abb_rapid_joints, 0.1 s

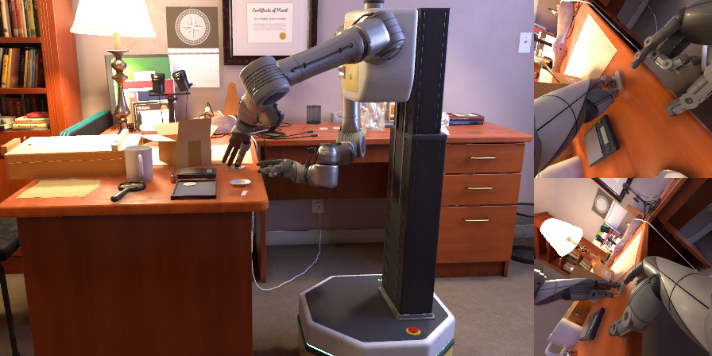R joints -4 -1 -65 100 86 101 -7, 415 -8 786, 100 -2 0, -2 -100 -6, 58, tips 10 0 134, 17 101 136, 7 47 80, -11 43 71. L joints 66 38 -98 120 31 -56 20, 508 11 782, 33 28 -90, -9 96 27, 40, tips 30 -105 101, 29 -156 103, 4 -166 109, -19 -157 105. Torso joints 714. Camera 516 1695 1186, -7 -97 -25, -100 7 0
T_ROB_R: MoveAbsJ [-3.7,-1.3,-65.0,99.7,86.4,101.4,-6.5], vmax, fine, tool0;
T_ROB_R: g_MoveTo 57.9;
T_ROB_R: Set_thumb [10.3,0.0,133.6];
T_ROB_R: Set_index [16.6,101.4,135.7];
T_ROB_R: Set_middle [6.7,46.8,80.0];
T_ROB_R: Set_ring [-10.6,43.3,71.2];
T_ROB_L: MoveAbsJ [65.8,38.0,-97.7,119.8,31.2,-56.3,20.2], vmax, fine, tool0;
T_ROB_L: g_MoveTo 39.9;
T_ROB_L: Set_thumb [30.5,-104.8,101.0];
T_ROB_L: Set_index [28.5,-155.6,103.4];
T_ROB_L: Set_middle [4.2,-166.3,109.2];
T_ROB_L: Set_ring [-18.8,-157.3,104.8];
Set_torso [713.5];

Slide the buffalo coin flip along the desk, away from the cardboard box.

T_ROB_R: MoveAbsJ [-3.7,-1.3,-65.0,99.5,86.4,101.4,-6.3], vmax, fine, tool0;
T_ROB_R: g_MoveTo 58.0;
T_ROB_R: Set_thumb [11.0,-0.1,133.7];
T_ROB_R: Set_index [16.6,101.6,135.7];
T_ROB_R: Set_middle [6.2,47.5,80.7];
T_ROB_R: Set_ring [-11.4,43.3,71.8];
T_ROB_L: MoveAbsJ [65.6,38.0,-98.0,120.3,31.0,-57.8,20.9], vmax, fine, tool0;
T_ROB_L: g_MoveTo 38.7;
T_ROB_L: Set_thumb [30.7,-104.9,101.2];
T_ROB_L: Set_index [29.5,-153.8,106.0];
T_ROB_L: Set_middle [4.9,-165.5,110.2];
T_ROB_L: Set_ring [-18.9,-158.8,103.5];
